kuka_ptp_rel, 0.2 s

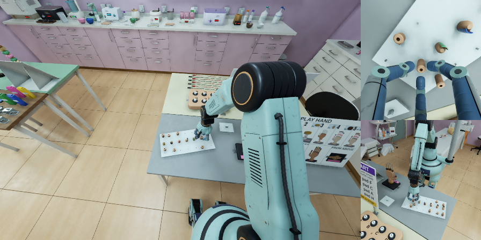R joints -12 40 107 -4 26 -13, 447 104 50, 0 0 -100, 88 48 0, 26, tips 0 -21 146, 18 10 146, -18 10 146. Torso joints 282. Base. Camera 46 216 763, 59 5 -81, 9 -100 0

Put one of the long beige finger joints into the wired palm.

PTP_REL {A1 0.33, A2 0.66, A3 -0.17, A4 1.22, A5 -0.47, A6 -1.39}
GRIP(26.2)
